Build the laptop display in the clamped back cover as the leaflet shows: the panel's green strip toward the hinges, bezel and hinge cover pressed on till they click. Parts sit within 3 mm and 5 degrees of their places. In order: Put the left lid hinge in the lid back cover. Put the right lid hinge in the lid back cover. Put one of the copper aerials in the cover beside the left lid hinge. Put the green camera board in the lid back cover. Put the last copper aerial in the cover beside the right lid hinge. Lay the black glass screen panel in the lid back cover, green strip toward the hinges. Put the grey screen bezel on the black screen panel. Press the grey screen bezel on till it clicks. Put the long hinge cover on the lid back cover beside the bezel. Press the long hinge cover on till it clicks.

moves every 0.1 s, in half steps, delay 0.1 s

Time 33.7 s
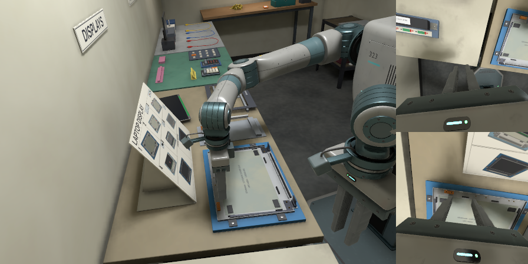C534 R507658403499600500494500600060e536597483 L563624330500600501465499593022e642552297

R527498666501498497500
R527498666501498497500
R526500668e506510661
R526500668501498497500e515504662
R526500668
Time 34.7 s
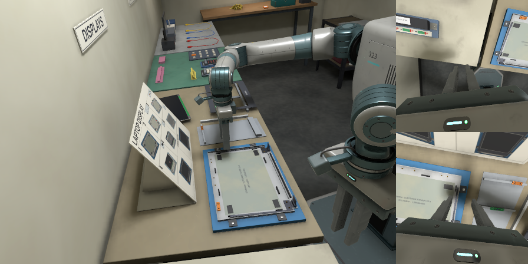C534 R515658464500600500492500600060e540599545 L563624330500600501465499593022e643553297

R522500648e566490629
R521502627e559486606
R515502591e545490575
R510504556
R505504528
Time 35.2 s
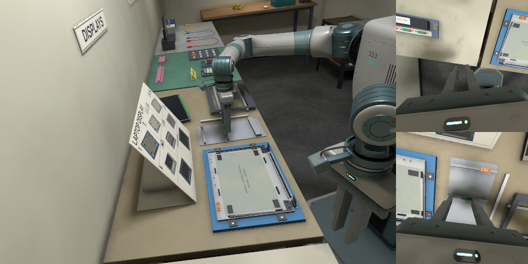C534 R519658490499600500490500600060e551598569 L563624330500600501464499593022e642553297

R503504512
R502502506500500500500
hold
hold
hold
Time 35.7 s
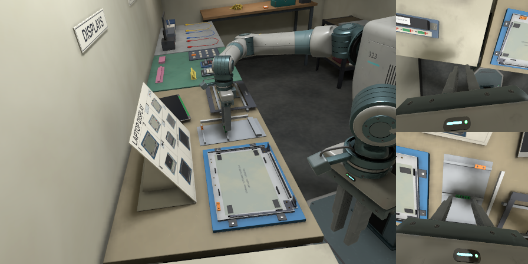C534 R519659494500600500490500600060e553598572 L563624330500600501465499593022e642553297

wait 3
R502498499
hold
hold
R502498499
hold
hold
R503502501
R501506502
R501512504
R500516504
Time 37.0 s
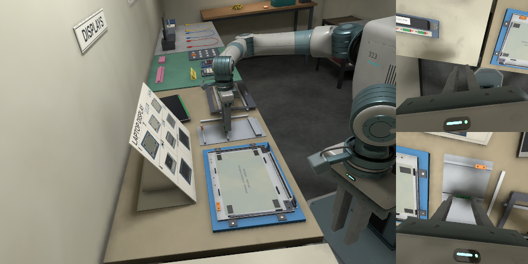C534 R520659494500600500490500600060e553598572 L563624330500600501464499593022e642553297

R501520504
R501520504
R501518502
R501512502
hold
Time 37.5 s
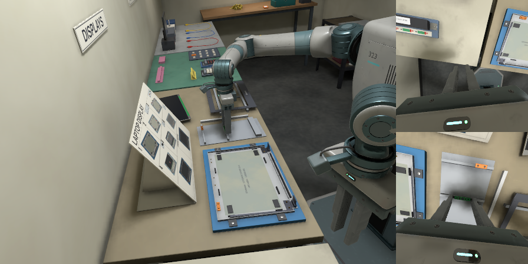C534 R519663494500600500490500600060e554599572 L563624330500600501465499593022e642553297

hold
hold
R503500501500500500486
hold
hold
hold
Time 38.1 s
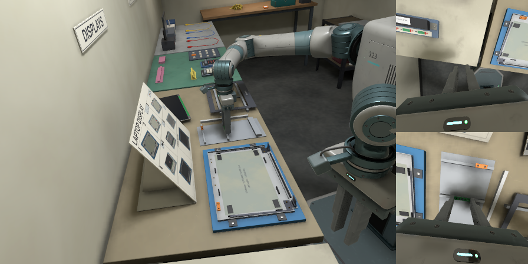C534 R519664494500600500490500600049e554600572 L563624330500600501464499593022e642553297

R502492499
R502476499500500500497
R496464480
R490462448500502500500
R484470412
R479482383
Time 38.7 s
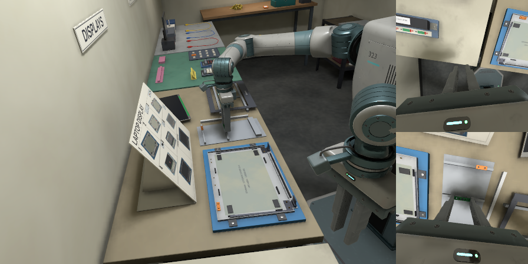C534 R519660492500600500490500600049e552599570 L563623330500600500465500593022e642553297

R474490364
R473496356501502502500e437504364
R474498353e444502359
R474498353499502503500e452496362
R474498353
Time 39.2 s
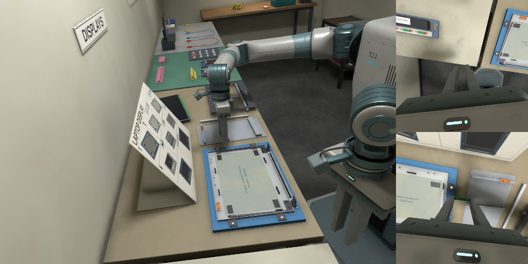C534 R514658468501600501492499600049e541599548 L563624330500600500465500593022e642553297

R472498354498502501500
R474498353498502501500
R474498353
R473498356499502503500
R475498361499502503500
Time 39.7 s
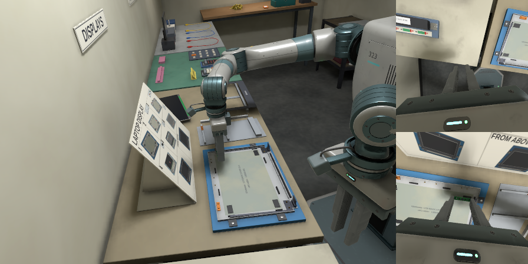C534 R508658440501600501493499600049e534599521 L563624330500600500464499593022e643553297

R478502380
R483506403
R486510432
R493514460
R497514482
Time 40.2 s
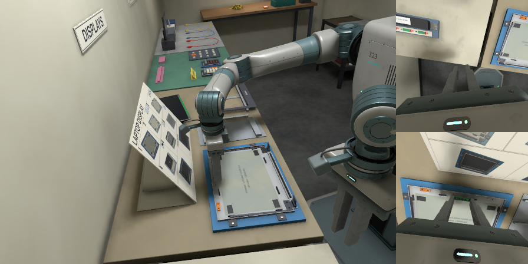C534 R504659418500600501494499600049e534598497 L563624329500600501464499593022e643553297

R500514494
hold
hold
hold
hold
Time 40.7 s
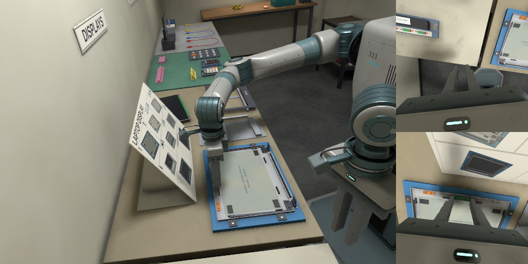C534 R504661415500600500494500600049e535600495 L563624330500600501465499593022e643553297

hold
hold
R501498504
R502498506
hold
hold
hold
R501498502
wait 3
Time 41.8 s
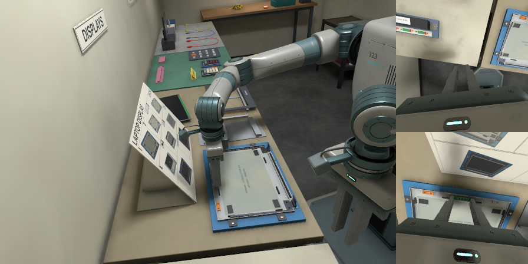C534 R504662416500600500494500600049e534600495 L563624330500600501465499593022e643553297

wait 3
R501500504
R501502504e500498496
R501506504e500500496
R503510503e500502496
R501512502
R501510502
R501508502
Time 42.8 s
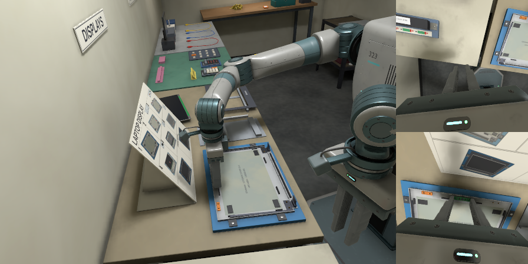C534 R504663416500600500494500600049e534600495 L563624330500600501465499593022e643553297

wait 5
R503500503500500500497
R503502501500500500497
hold
hold
R503502501500500500497
hold
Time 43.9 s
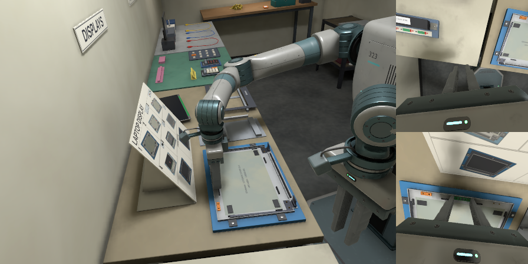C534 R504664416500600500494500600049e535600495 L563624330500600501465499593022e643553297

hold
R503502503500500500506
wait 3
R503490501
R503472503
R500460522500500500487
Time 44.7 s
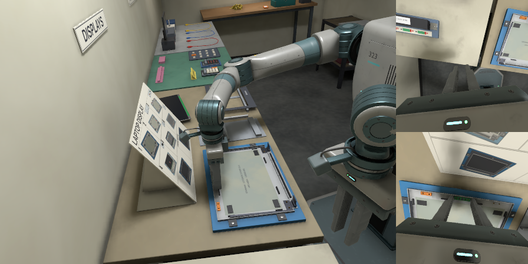C534 R504664416500600500494500600055e535600495 L563624330500600501464499593022e643553297

R494456556
R491468596
R488482627500498500500e494494614
R486492643
R487496652
